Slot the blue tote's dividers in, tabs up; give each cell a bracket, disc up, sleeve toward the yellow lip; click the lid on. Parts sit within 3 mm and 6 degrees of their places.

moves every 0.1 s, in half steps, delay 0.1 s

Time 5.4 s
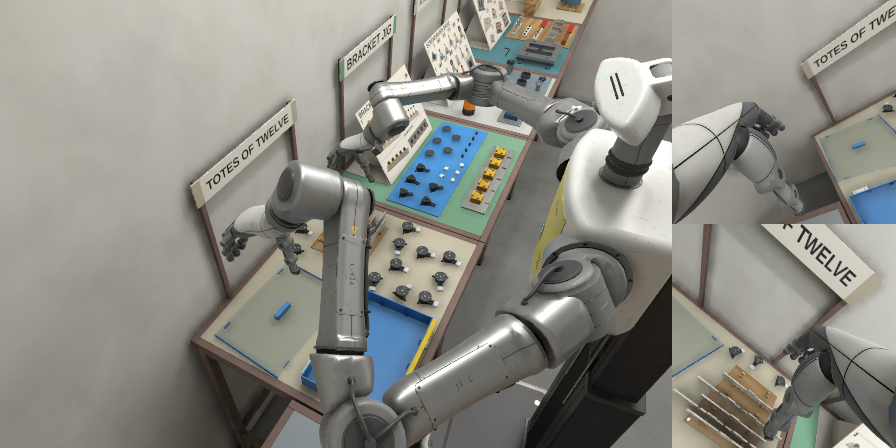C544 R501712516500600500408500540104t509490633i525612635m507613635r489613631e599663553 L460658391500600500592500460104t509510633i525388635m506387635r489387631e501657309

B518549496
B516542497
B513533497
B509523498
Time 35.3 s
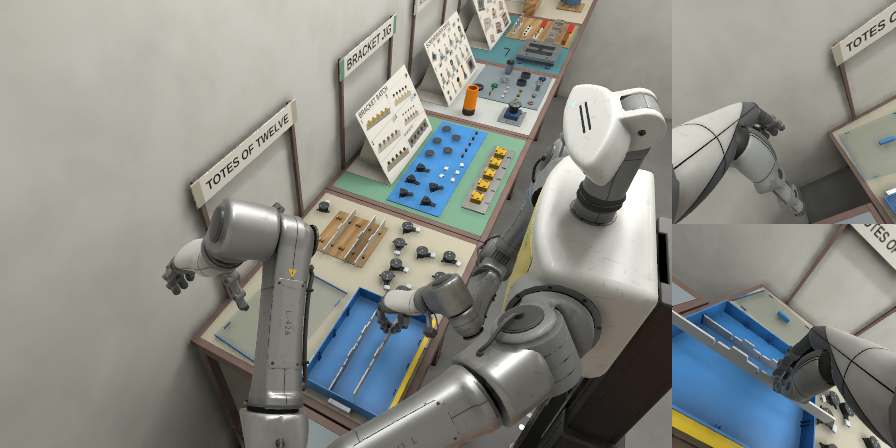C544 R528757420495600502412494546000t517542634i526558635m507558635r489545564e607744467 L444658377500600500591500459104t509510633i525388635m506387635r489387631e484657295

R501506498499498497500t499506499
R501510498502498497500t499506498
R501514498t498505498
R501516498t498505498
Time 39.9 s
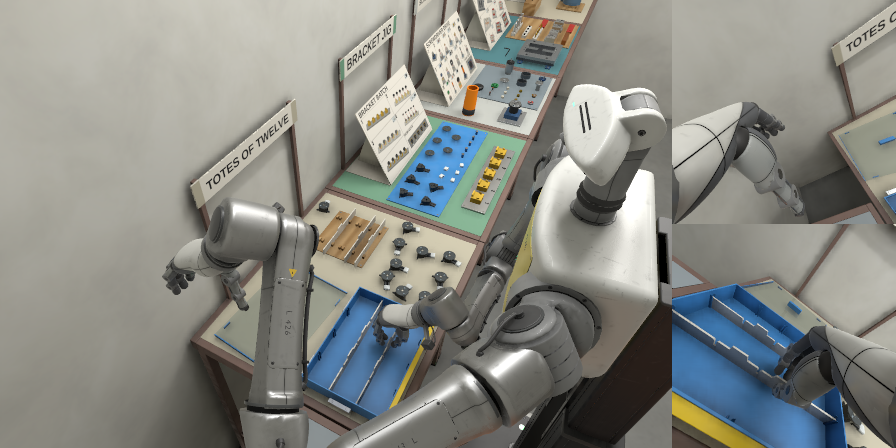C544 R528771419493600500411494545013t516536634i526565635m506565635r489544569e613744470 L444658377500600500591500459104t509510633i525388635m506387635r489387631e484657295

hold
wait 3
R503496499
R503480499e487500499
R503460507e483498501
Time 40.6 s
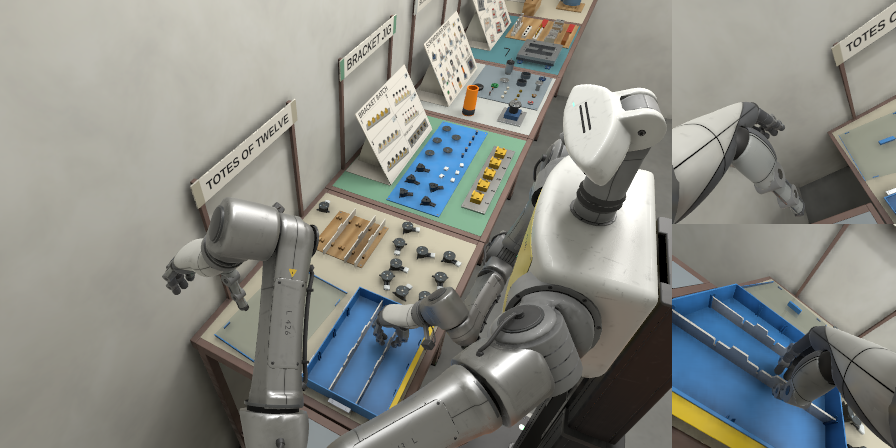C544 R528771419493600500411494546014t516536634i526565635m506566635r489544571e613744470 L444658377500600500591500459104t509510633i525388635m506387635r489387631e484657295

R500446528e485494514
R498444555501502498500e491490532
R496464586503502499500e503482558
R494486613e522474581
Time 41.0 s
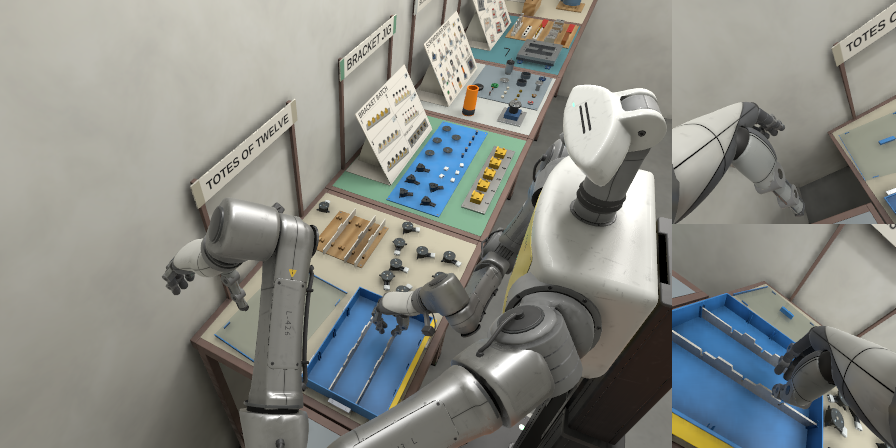C544 R527760427493600500411494546014t516536634i526565635m506566635r489544571e611741477 L444658377500600500591500459104t509510633i525388635m506387635r489387631e484657295

R494498624e533468589
R494498624502502501500e534462588
R495498622e533456585
R493498621502502501500e535452581
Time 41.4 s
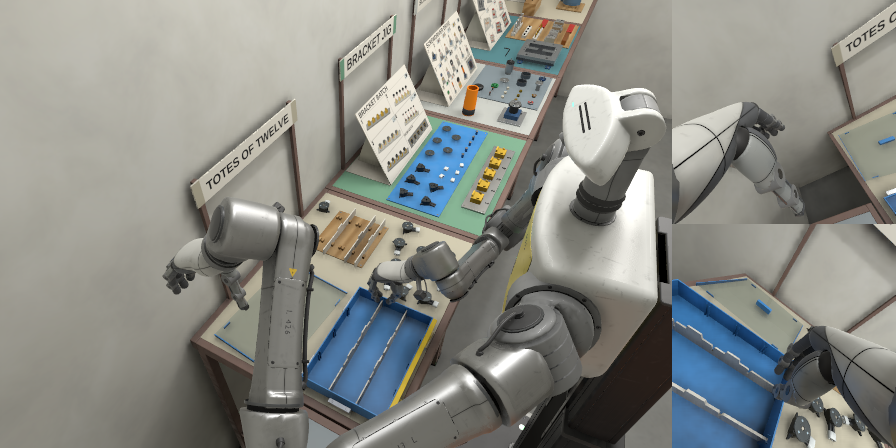C544 R526760452493600501412494547014t516536634i526565635m506566635r489544571e619734495 L444658377500600500591500459104t509510633i525388635m506387635r489387631e484657294

R493498621502502501500e534448576
R492498623e533446571
R494498624502502501500e533444566
R494498624e530444560
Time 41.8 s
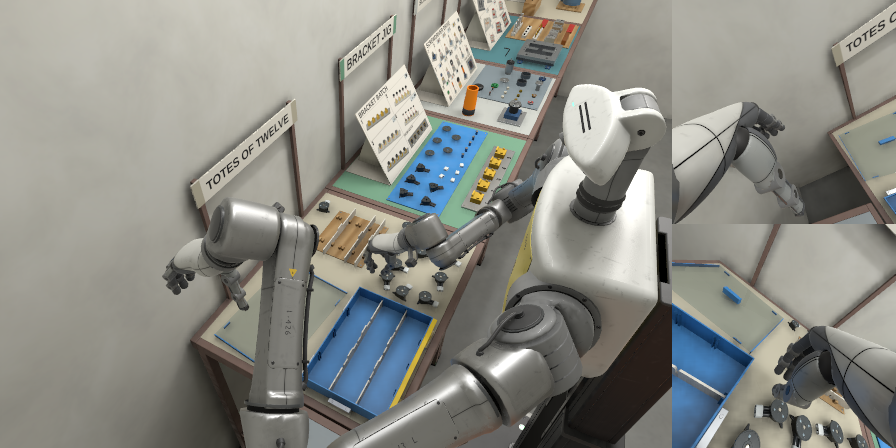C544 R523760478494600502412494547014t516536634i526565635m506566635r489544571e626722511 L444658377500600500591500459104t509510633i525388635m506387635r489387631e484657294

R493498621503502502500e527444553
R494500620e522446546
R495504611502502501500e518454536
R495512595502502501500e511466525
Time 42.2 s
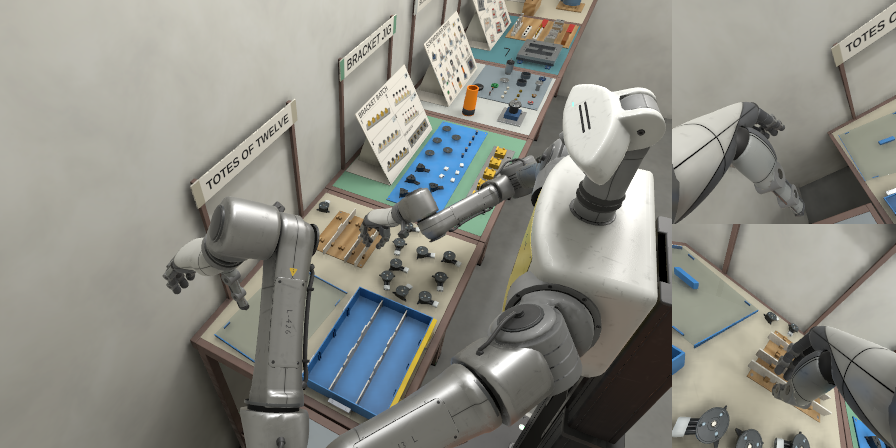C544 R522760504494600503413493548014t516536634i526566635m506566635r489544571e632711521 L444658377500600500591500459104t509510633i525388635m506387635r489387631e484657294

R498522559e504488509
R501526526e502504497
R502520504e500510493
hold
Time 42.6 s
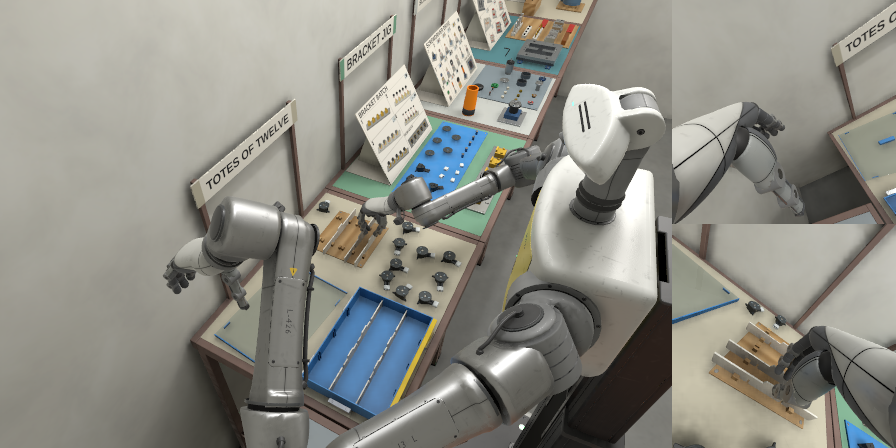C544 R521765515494600503413493549014t516536634i526566635m506566635r489544571e633710522 L444658377500600500591500459104t509510633i525388635m506387635r489387631e484657294

hold
R501498498
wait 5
R501498498
hold
R501498498
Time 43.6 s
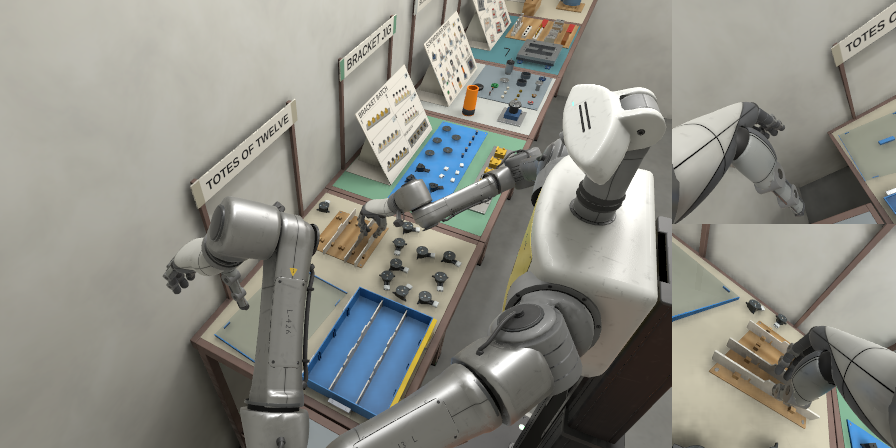C544 R521765514493600504413492549014t516536634i526566635m506566635r489544571e633710522 L444658377500600500591500459104t509510633i525388635m506387635r489387631e484657294

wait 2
R501512498
R499526497
R499532497
R501526498
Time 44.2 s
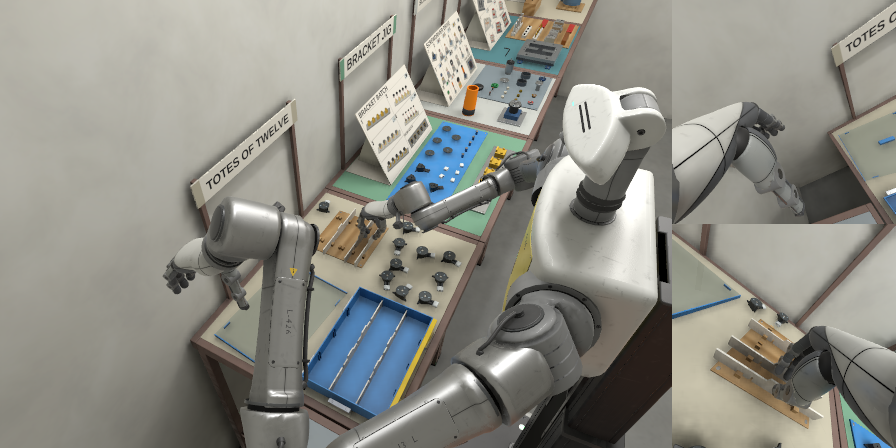C544 R520769514493600504413493549014t516536634i526566635m506566635r489544571e632712520 L444658377500600500591500459104t509510633i525388635m506387635r489387631e484657294

R503514499
R503504499
hold
Rt500501500i500499500m500498500
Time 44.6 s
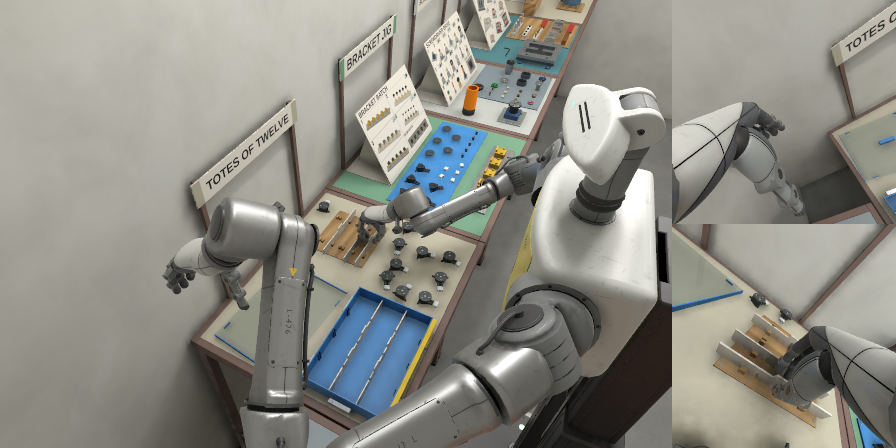C544 R520772514493600504413492549014t516536634i526566635m506566635r489544571e633713519 L444658377500600500591500459104t509510633i525388635m506387635r489387631e484657294

Rt501505500i500495500m500495500
hold
Rt501504500i500495500m500495500
Rt501504500i500495500m500495500
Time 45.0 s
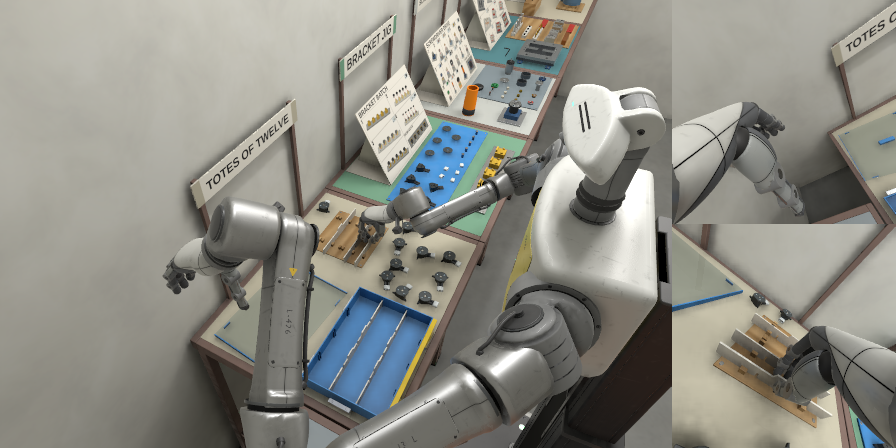C544 R520772514493600504413492549004t517540634i526561635m506561635r489544571e633713519 L444658377500600500591500459104t509510633i525388635m506387635r489387631e484657294

Ri500495500m500495500
Ri500495500m500496500
Rt500504499i499499499m500499499
Rt501506497i499499498m500499498r500500497
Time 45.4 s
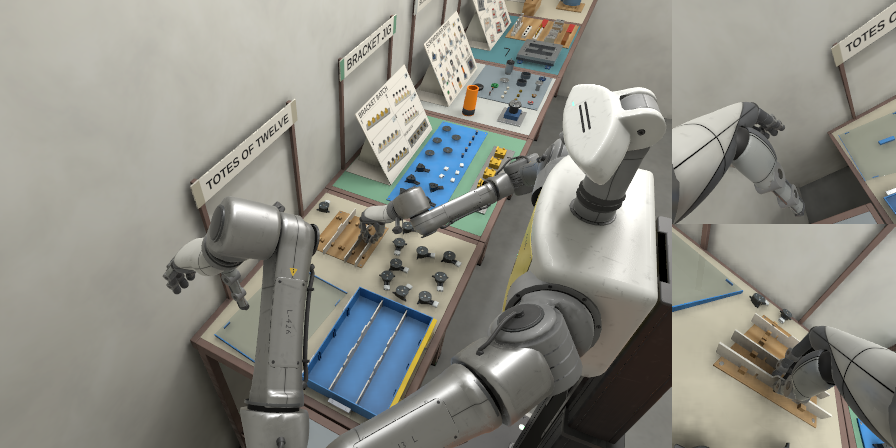C544 R520772514493600504413492549000t517541635i526557636m507557636r489544571e633713519 L444658377500600500591500459104t509510633i525388635m506387635r489387631e484657294

Rt501509497i499498498m500497498
Rt501507498i499496499r500500497
R502494501t500506499m500495499r500500497
R500478500
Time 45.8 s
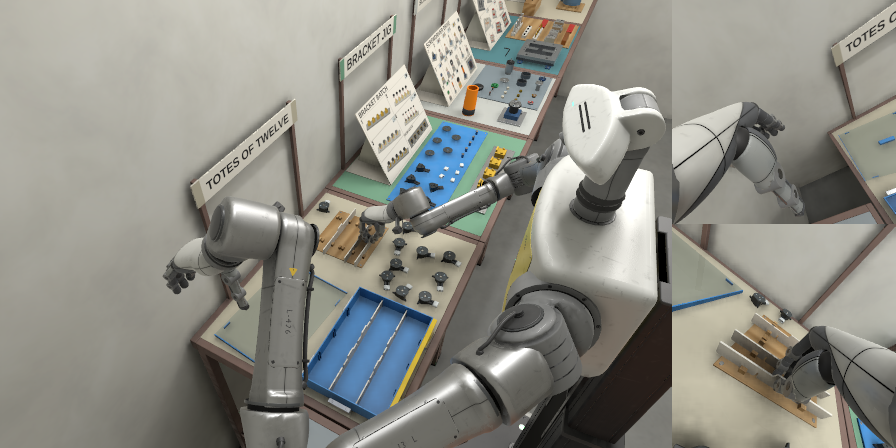C544 R521771514493600504413492549000t517542634i526558636m507557636r489544567e633713519 L444658377500600500591500459104t509510633i525388635m506387635r489387631e484657294

R501456498r500501497
R502430497e491468527
R501416487500496500500
R495430453500482500500
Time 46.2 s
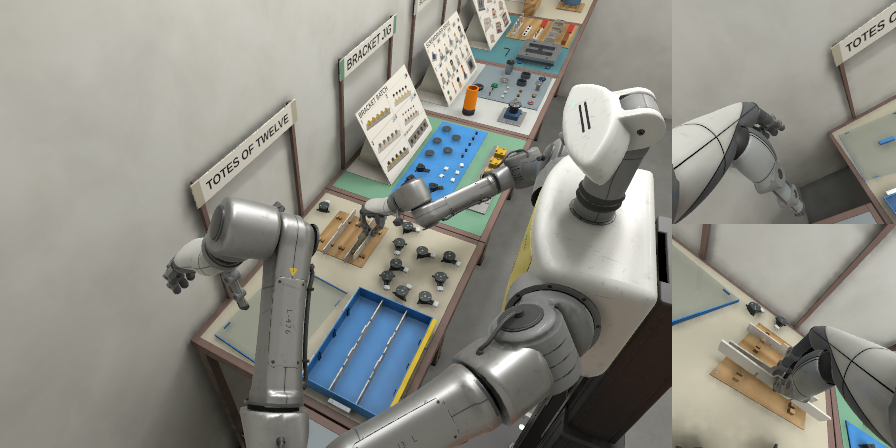C544 R520759513493600504413492548000t517542635i526557636m507557636r489545564e632708523 L444658377500600500591500459104t509510633i525388635m506387635r489387631e484657294

R491458413498466499500
R486482387498456499500
R485494377498452499500e459506499
R485498372497450501500e453506497
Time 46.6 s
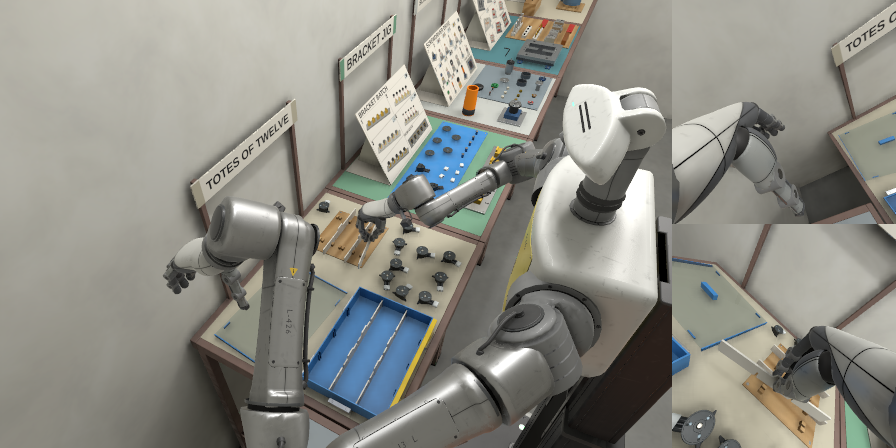C544 R518754492493600501403493521000t517542635i526557636m507557636r489545564e626707524 L444658377500600500591500459104t509510633i525388635m506387635r489387631e484657294

R486498375497450501500
R485498372496450500500
R485498372497450498500
R485498372498450499500
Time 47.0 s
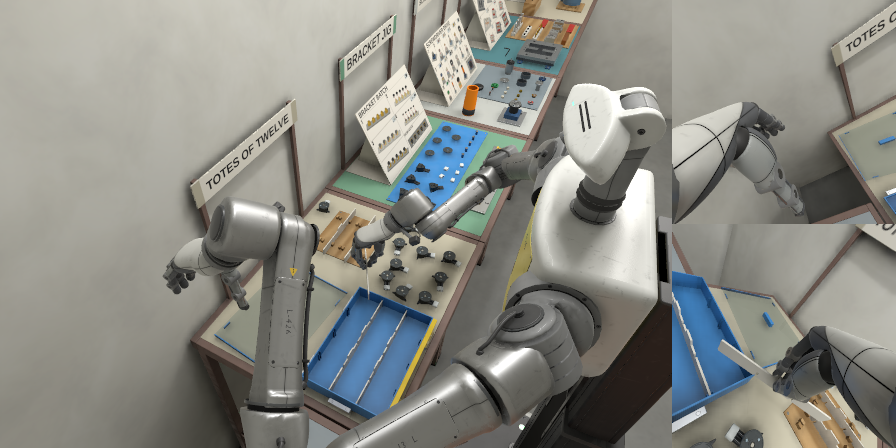C544 R514754466494600498401493486000t517542635i526557636m507557636r489545564e614710522 L444658377500600500591500459104t509510633i525388635m506387635r489387631e484657294

R485498372497450501500
R485498372496450500500e409502481
R485498372497450498500e399496477
R485498372497450498500e396494471
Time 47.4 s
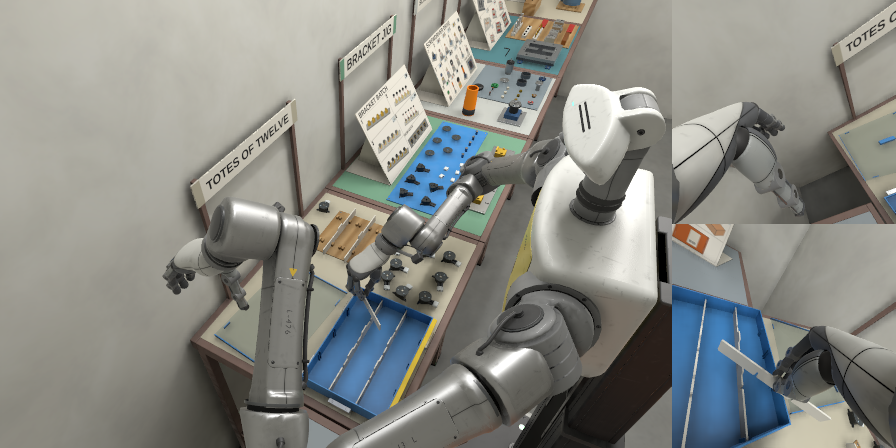C544 R511754440495600495412494453000t517542635i526557636m507557636r489545564e596711518 L444658377500600500591500459104t509510633i525388635m506387635r489387631e484657294

R485498372497450498500
R485498372497450498500
R484498374497452498500
R485502384498456499500
